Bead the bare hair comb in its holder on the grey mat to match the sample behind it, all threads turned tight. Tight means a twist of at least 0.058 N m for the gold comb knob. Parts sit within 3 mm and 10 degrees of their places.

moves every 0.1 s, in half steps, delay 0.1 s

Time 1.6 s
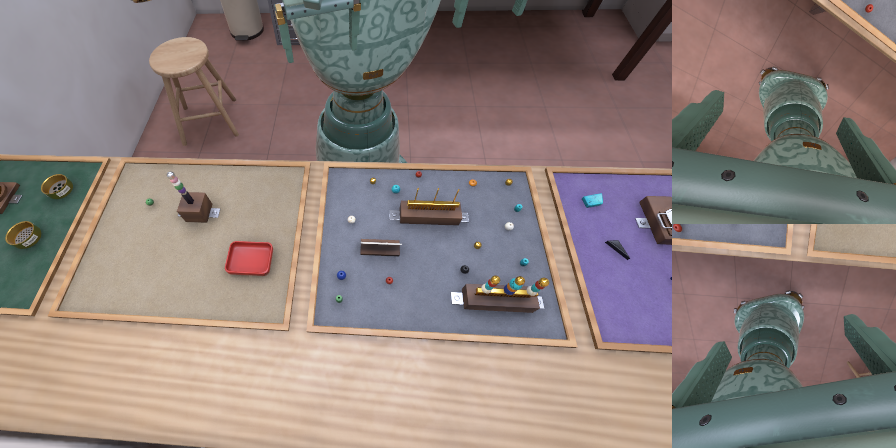C560 R491601399500600501403500477110e420561403 L569596414500600499403499477110e630549452

hold
B501498498
B505493492
R498500499 B509485484
L495500496 B513478477
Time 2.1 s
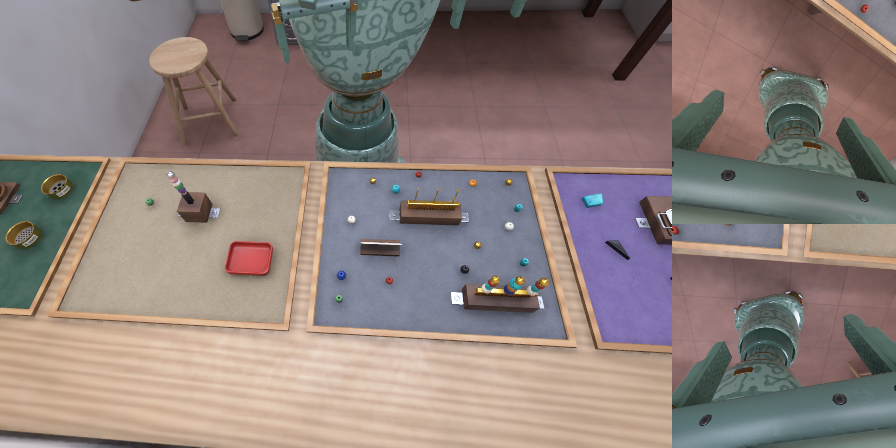C560 R488600398500600501402500479110e418561403 L566595412499600499402499479110e629549450

B516472471
L497498501 B519467466
B521464462
B522463460
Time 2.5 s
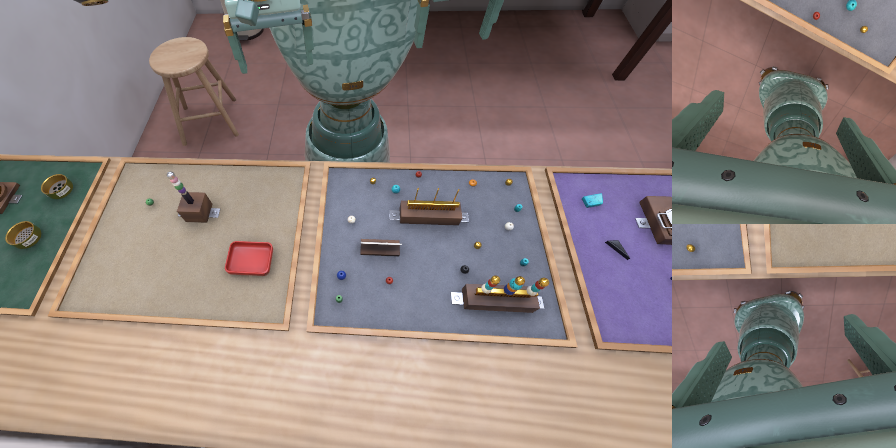C560 R467601391500600501401500488110e400561402 L546596397499600499401499488110e614550431

B522462460
B521463462
B519467466
B516472470
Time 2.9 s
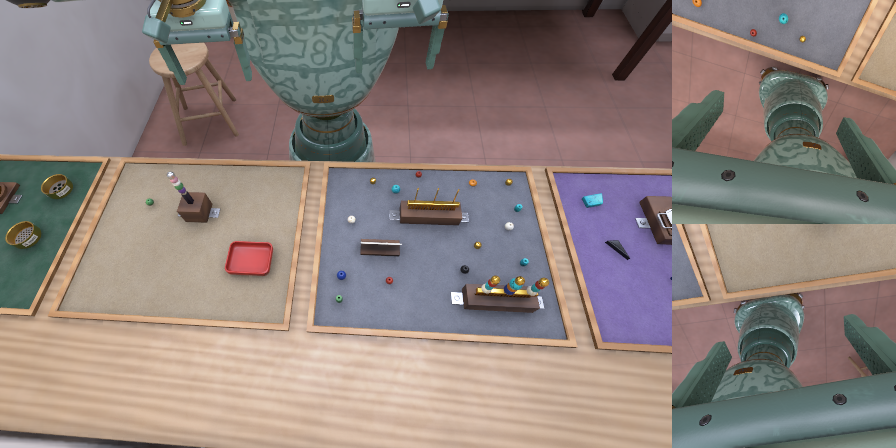C560 R440601384500600501400500500110e375561403 L519596381500600500400500500110e590549406

B513477476
B510483483
B506491490
hold
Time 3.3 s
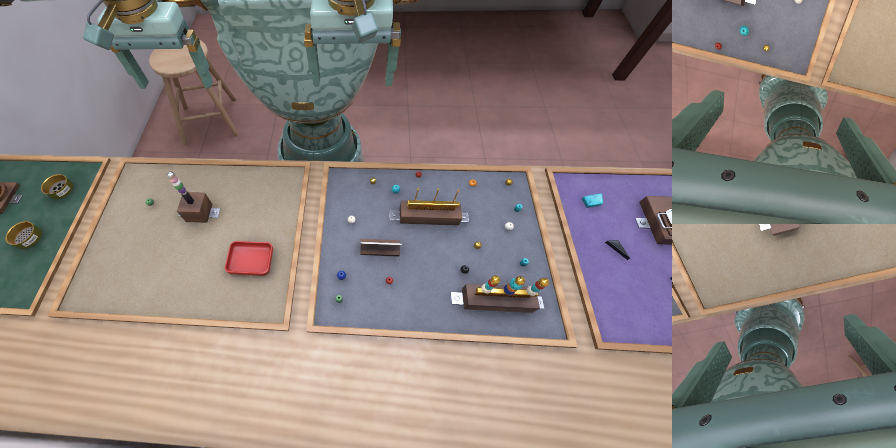C560 R424601382501600501400500507110e359561406 L503596373500600500400500507110e574549392

hold
hold
hold
hold
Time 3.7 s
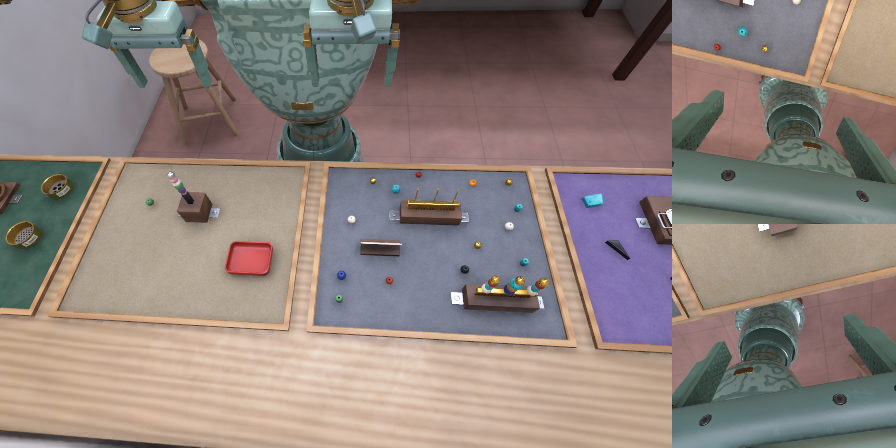C560 R425601382500600501400500507110e358561406 L503595373499600500400499507110e573549391

hold
hold
L499516491500500500460
L498538480500500500460
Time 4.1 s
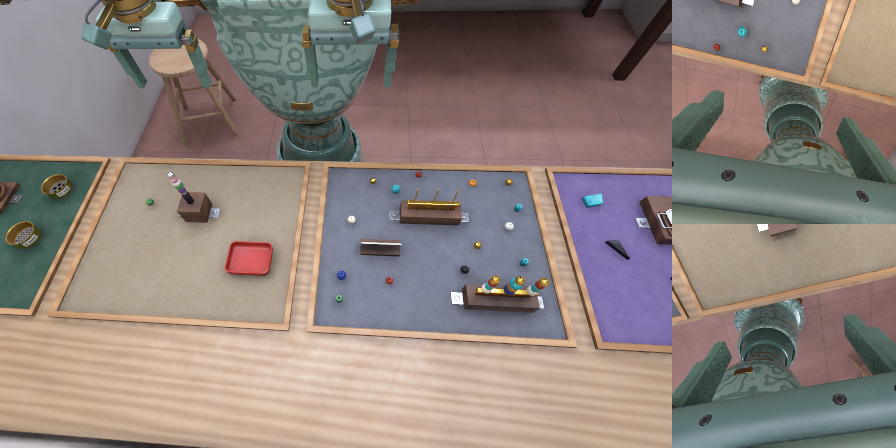C560 R424601382500600501400500507110e358561406 L503596373499600499400499507110e573549391

L499560467500500500460
L498576458500500500460
L496586453
L496588453
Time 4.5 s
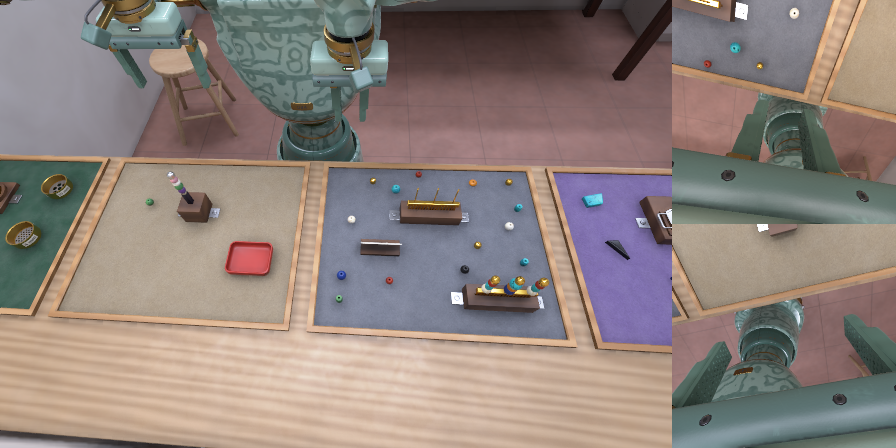C560 R424601382500600501400500507110e358561406 L503613364500600500400500507030e572561384

L497590451
L497590451
L496590453498502499500
L496592453
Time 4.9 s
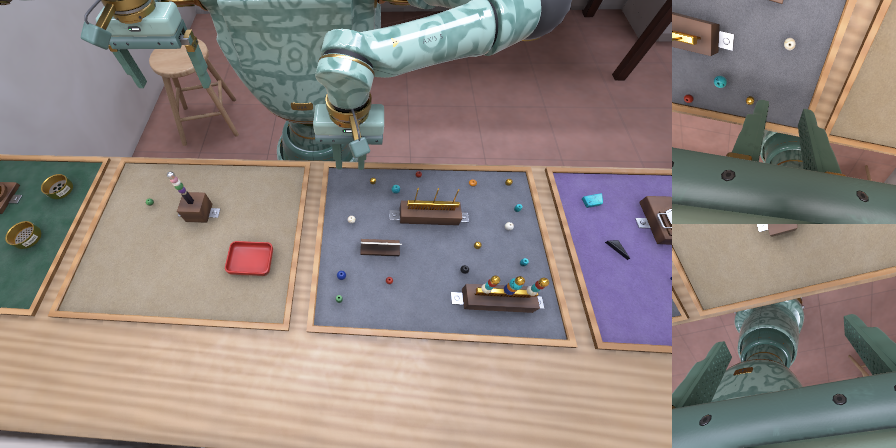C560 R424601382500600501400500507110e358561406 L502630354500600501400500507030e570571379

L497588455e485570480
L498582460e487564486
L499564471
L498542484
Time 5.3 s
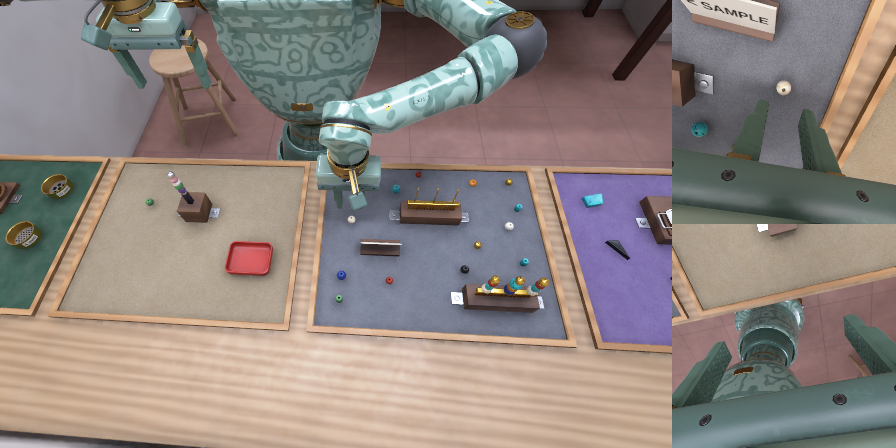C560 R424601382500600501400500507110e358562406 L501649345500600501400500508030e566585375

L498520495
hold
hold
hold
hold
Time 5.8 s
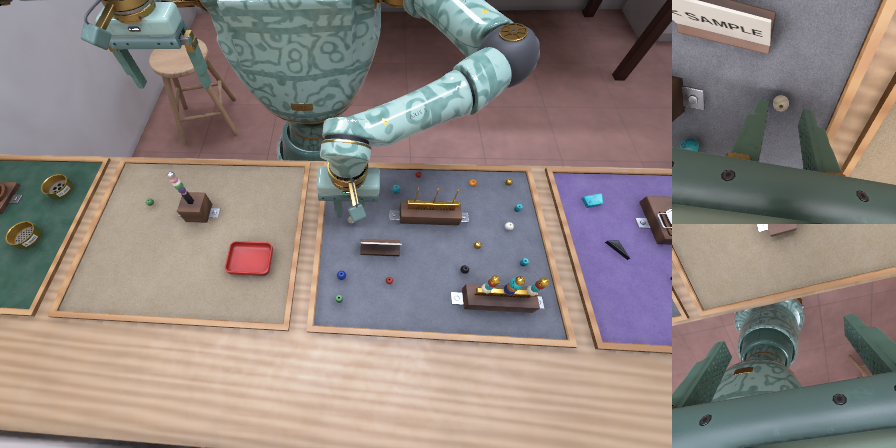C560 R424601382500600501400500507110e358561406 L501653343500600500400500508030e565588374

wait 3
L504510502
L506524501
L506530502
L501528503
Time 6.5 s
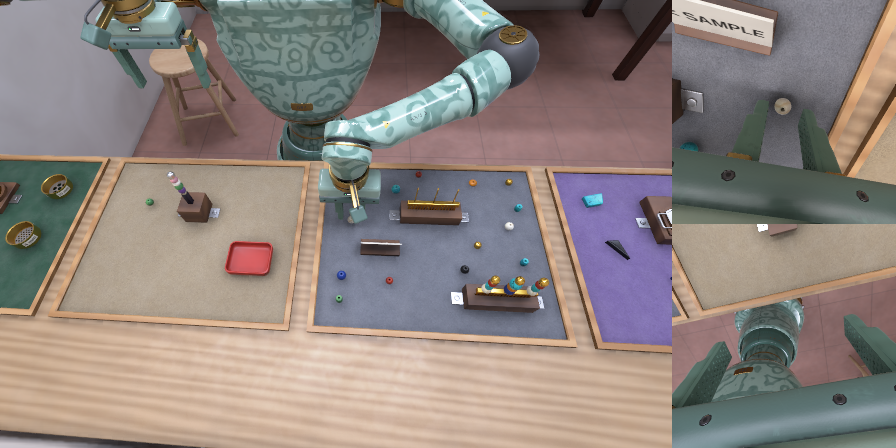C560 R424601382500600501400500507110e358561406 L502656343500600500400500508030e566590375

L499516502
hold
hold
L500498500500500500469
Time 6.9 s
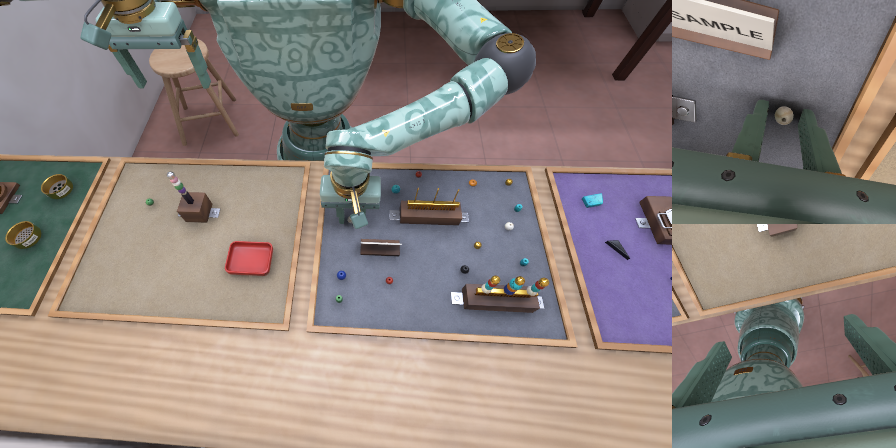C560 R424601382500600501400500507110e358561406 L502660343500600500400500507030e566592375

hold
hold
hold
L501496503
L502482501
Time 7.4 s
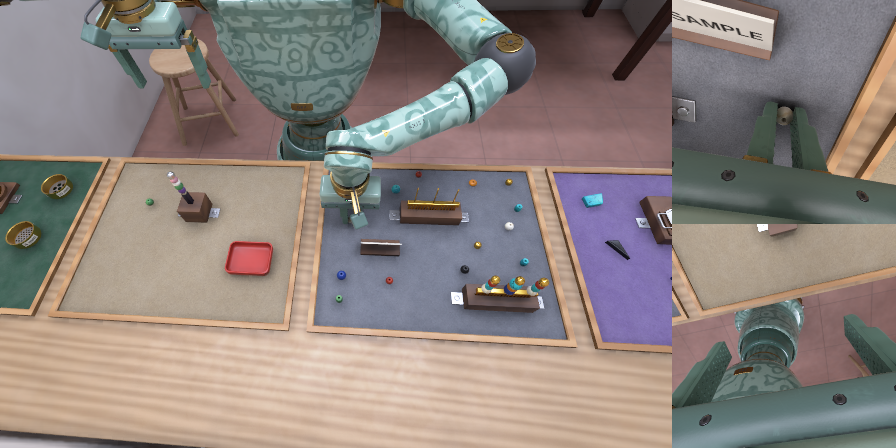C560 R424601382500600501400500507110e358561406 L502660343500600500400500507015e566592375

L506464501
L516442503
L529426504
L547424503
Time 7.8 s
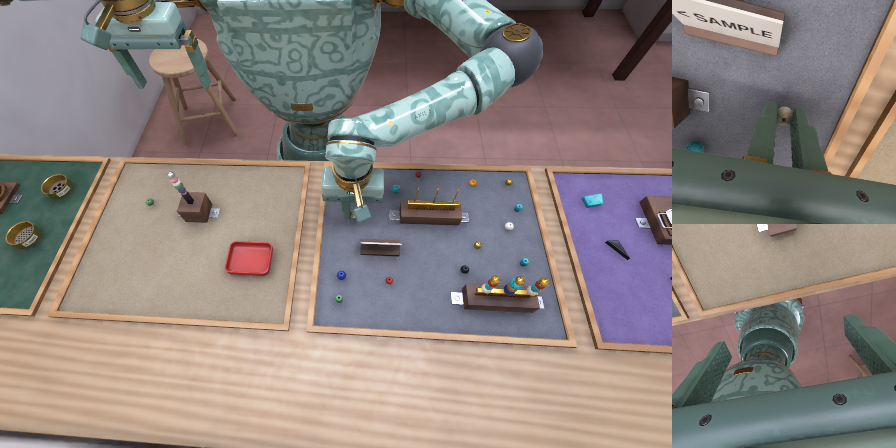C560 R424601382500600501400500507110e358561406 L504652343500600500400500508015e568588376

L561430504
L574438506
L582448507
L581458509
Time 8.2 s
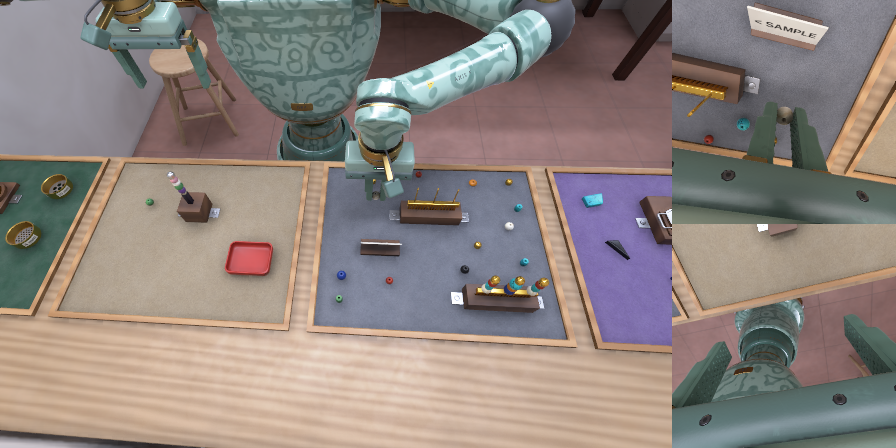C560 R424601382500600501400500507110e358562406 L516637344500600499400500508015e578579382

L576466506
L559478504
L540486504
L521494502
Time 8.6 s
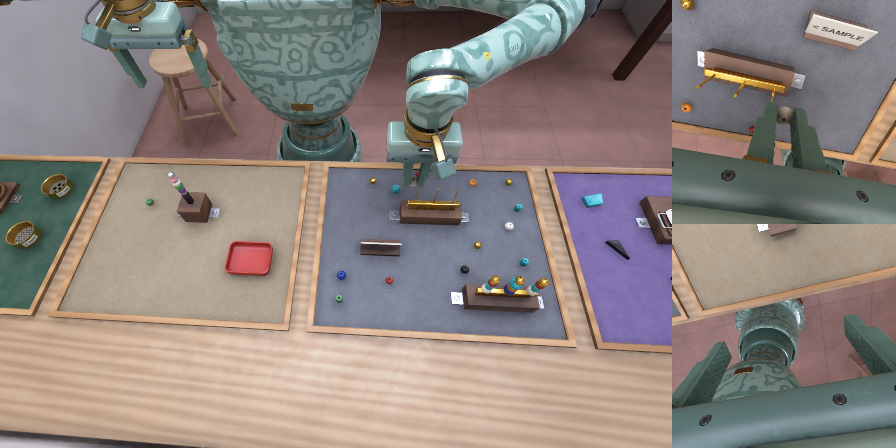C560 R424601382500600501400500507110e358562406 L532629345500600499400500508015e588577391

hold
hold
hold
hold
L497510501
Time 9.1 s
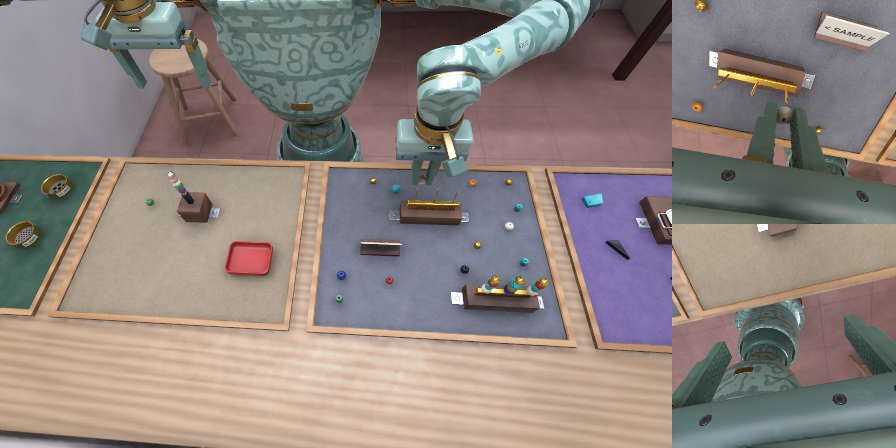C560 R424601382500600501400500507110e358561406 L535629345500600500400500508015e589577393

L496520500
L497522501
L499520502
L499516502
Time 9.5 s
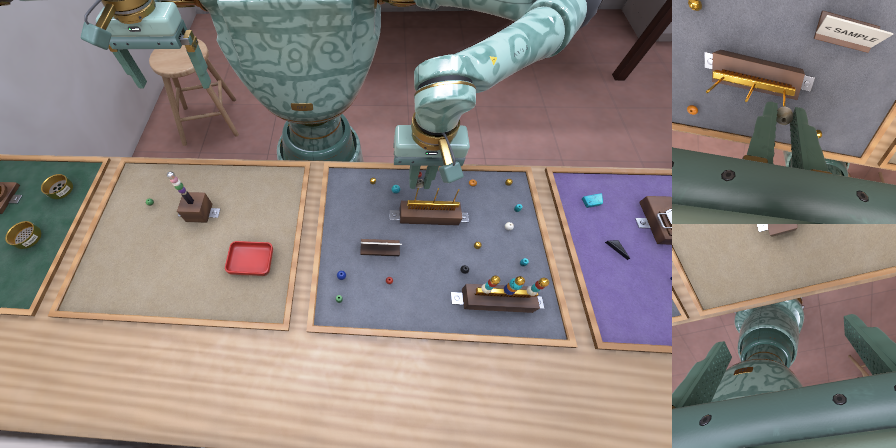C560 R424601382500600501400500507110e358561406 L534632345500600500400500508015e589579392

L502516501
L502520501
L499528502
L499532502
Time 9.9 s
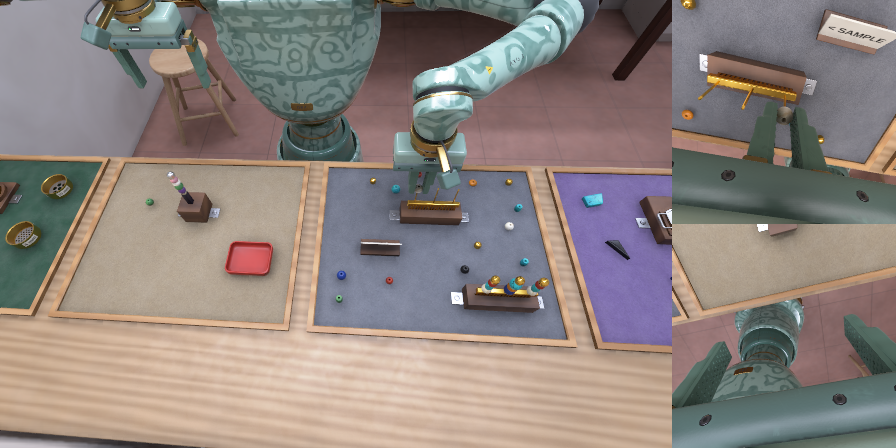C560 R424601382500600501400500507110e358561406 L534637345500600500400500508015e590581392

L500532500
L499530502
L499526502
L499516502
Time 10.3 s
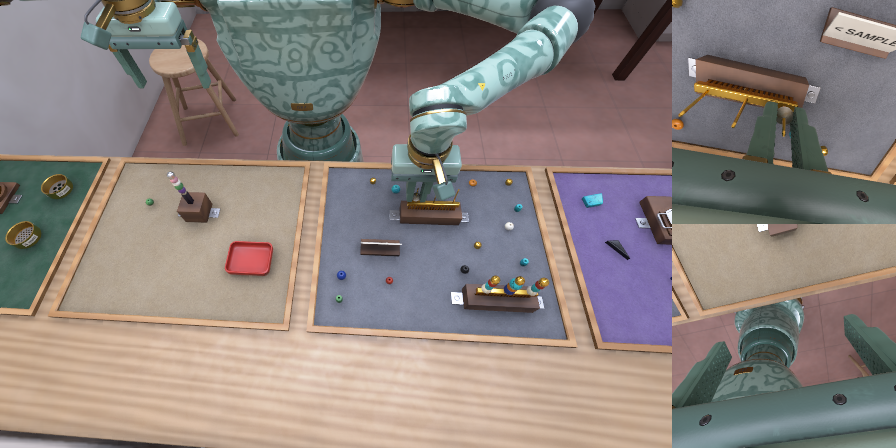C560 R424601382500600501400500507110e358561406 L534644345500600500400500508015e589585391

hold
hold
L502500501
hold
L500500500500500500515
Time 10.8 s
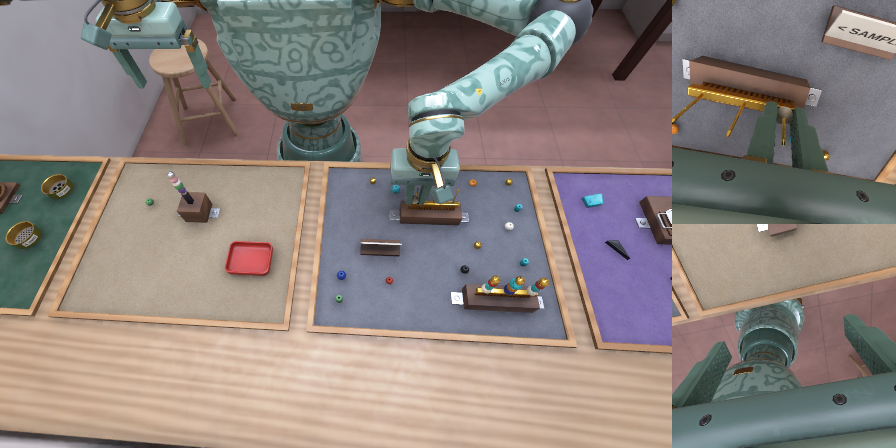C560 R424601382500600501400500507110e358561406 L534646345500600500400500508015e590586391

hold
hold
hold
L499486502
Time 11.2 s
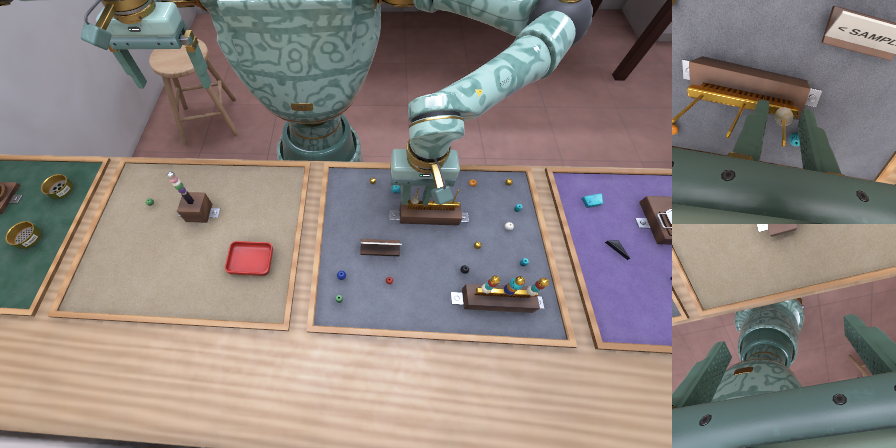C560 R424601382500600501400500507110e358561406 L534646345500600500400500508030e590586391

L500466500
L497442497
L491418492
L475414478
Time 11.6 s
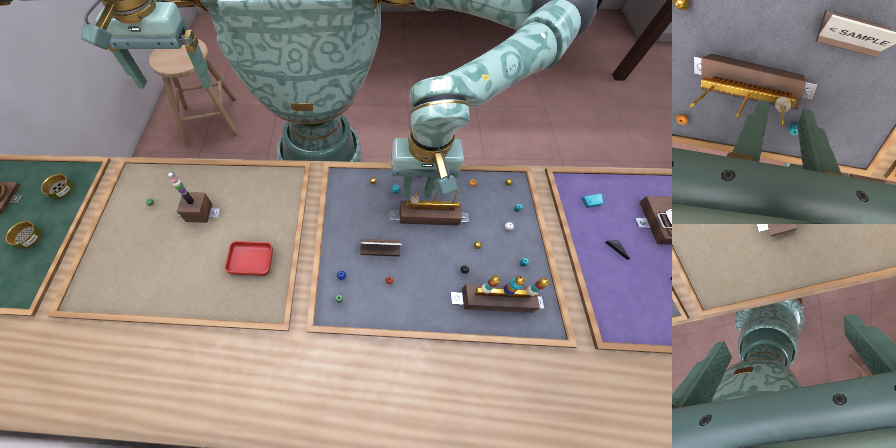C560 R424601382500600501400500507110e358561406 L534637345500600499400500508030e589582391

L456426461
L440460446
L430502440
L428534439
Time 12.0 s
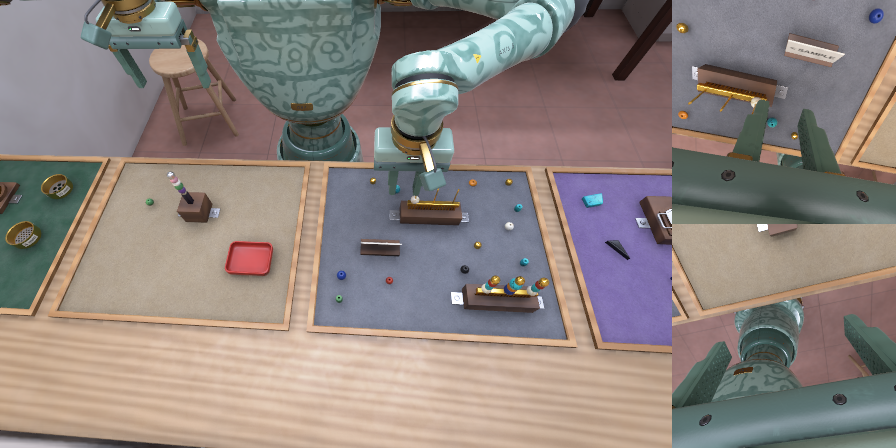C560 R424601382500600501400500507110e358561406 L523624335500600500400500508030e579574384

L430554440
L434562441
L435566444
L438568447
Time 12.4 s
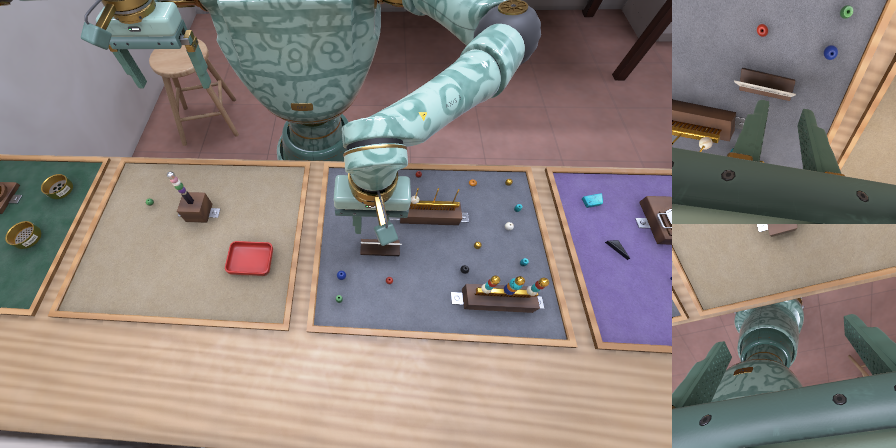C560 R424601382500600501400500507110e358561406 L508636322500600501400500508030e561580373

L443568450
L455560459
L472550475
L486532487
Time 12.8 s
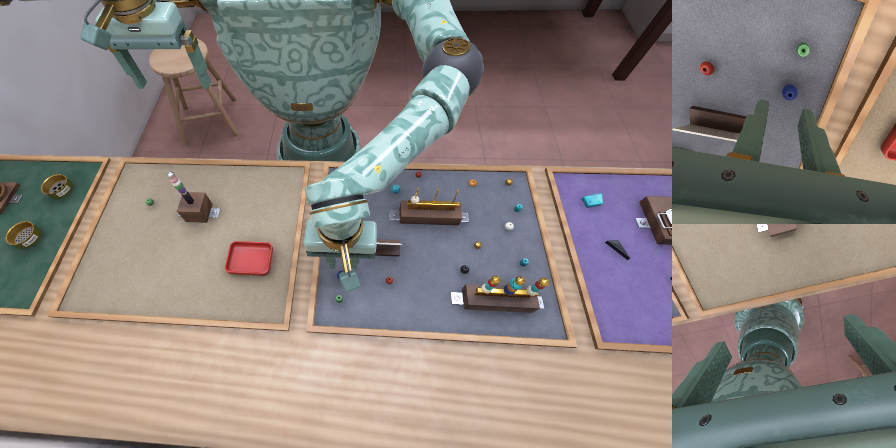C560 R424601382500600501400500507110e358561406 L497649312500600501400500508030e543589368

L495514496
hold
hold
hold
hold
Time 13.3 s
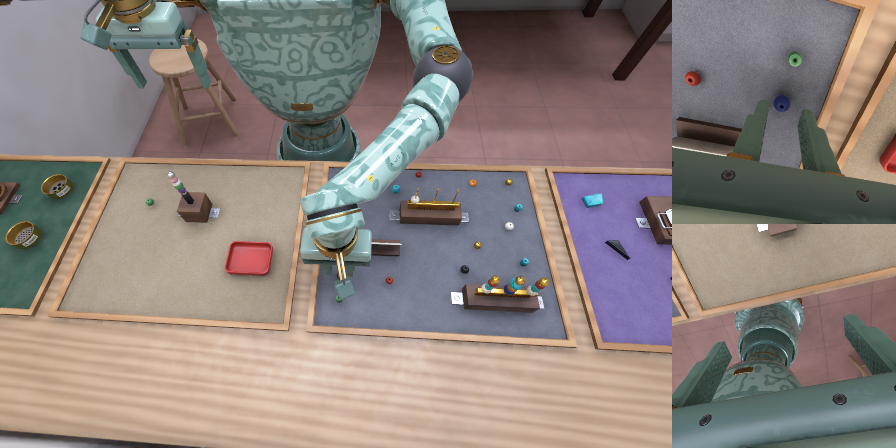C560 R424601382500600501400500507110e358561406 L495652311500600500400500508030e540592368

L503516503
L505532504
L503536503
L499530502
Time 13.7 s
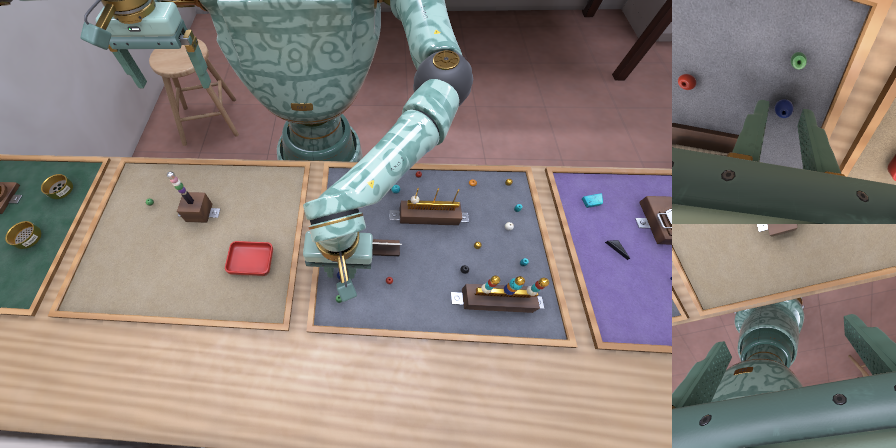C560 R424601382500600501400500507110e358561406 L496657311500600500400500507030e540594368

L499518502
hold
hold
L500498500500500500470
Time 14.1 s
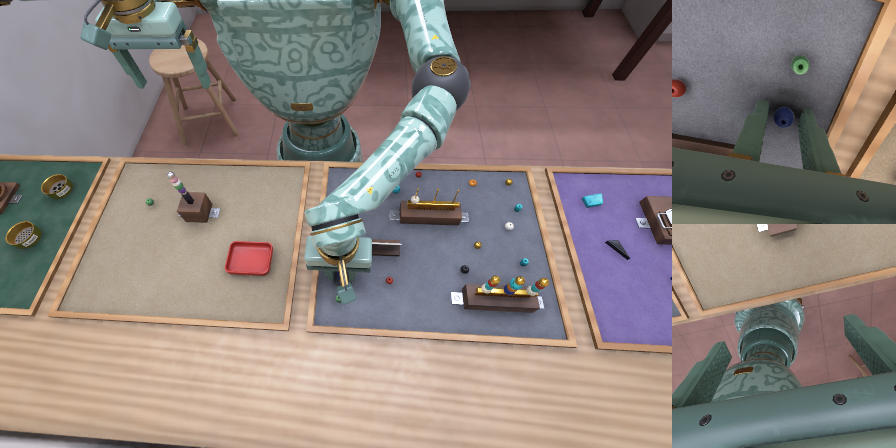C560 R424601382500600501400500507110e358561406 L496660312500600500400500508030e540596368

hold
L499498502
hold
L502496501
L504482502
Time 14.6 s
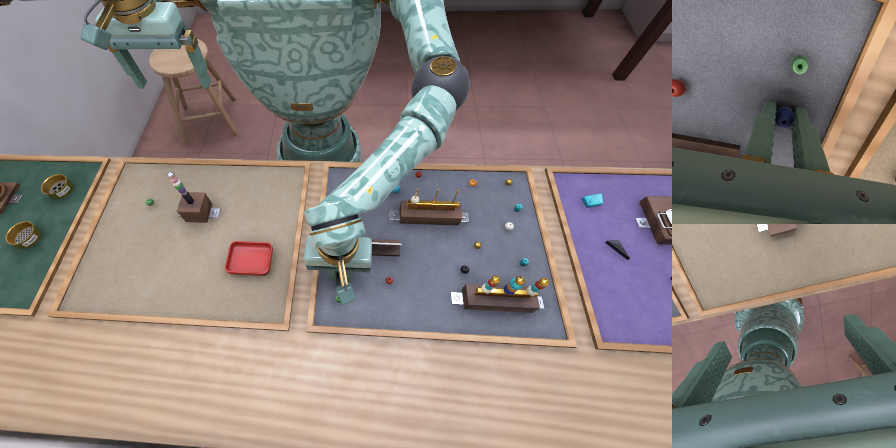C560 R424601382500600501400500507110e358561406 L496660312500600500400500508017e540596368

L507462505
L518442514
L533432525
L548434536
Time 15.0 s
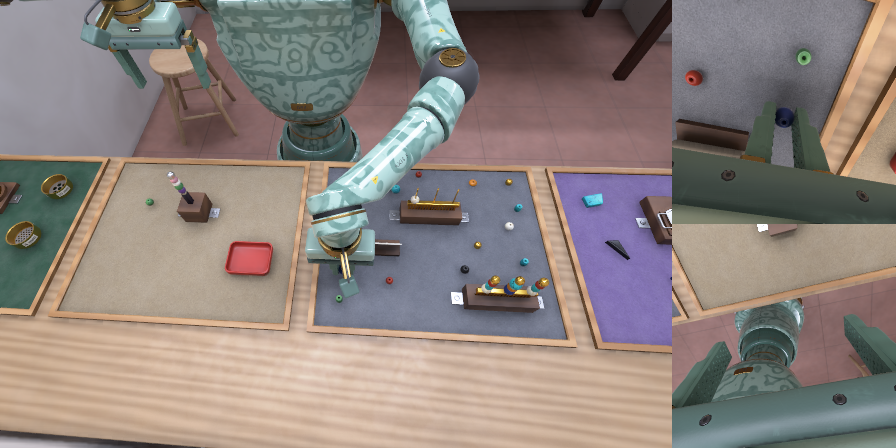C560 R424601382500600501400500507110e358561406 L498653313500600500400500508018e544592368

L562440544
L570450550
L574458551
L575464554
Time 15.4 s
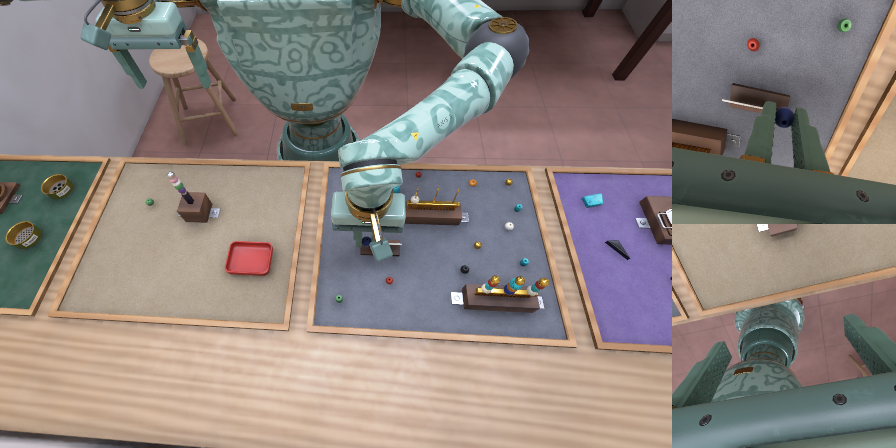C560 R424601382500600501400500507110e358562406 L510640321500600499400500508017e562584373

L577470555
L579476555
L579478555
L575482554
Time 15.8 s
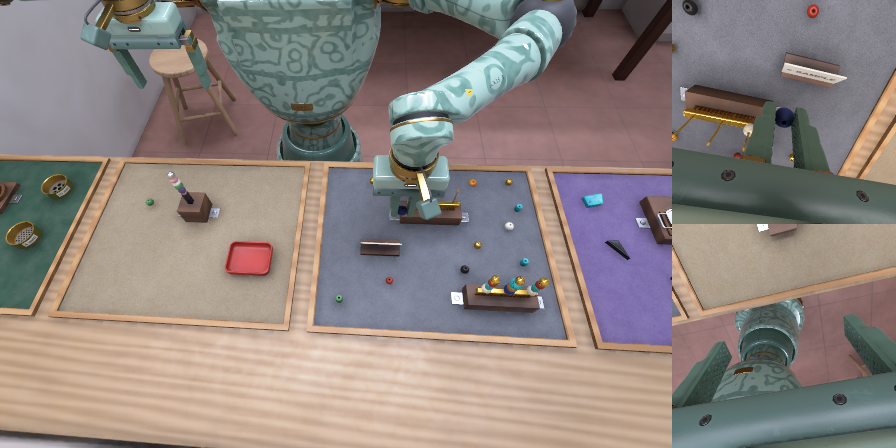C560 R424601382500600501400500507110e358562406 L527633333500600499400500508017e579580383

L570484550
L553490538
L535492526
L517496512
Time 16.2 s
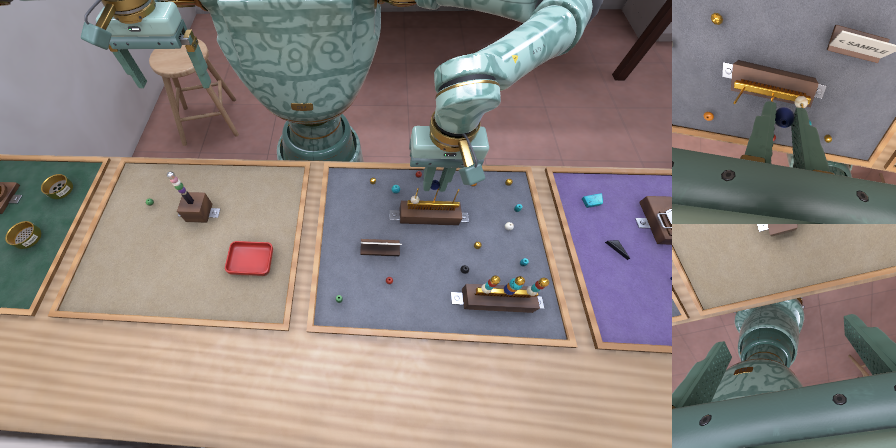C560 R424601382500600501400500507110e358562406 L541630343500600499400500508017e592580395

L505498504
hold
hold
L502510501
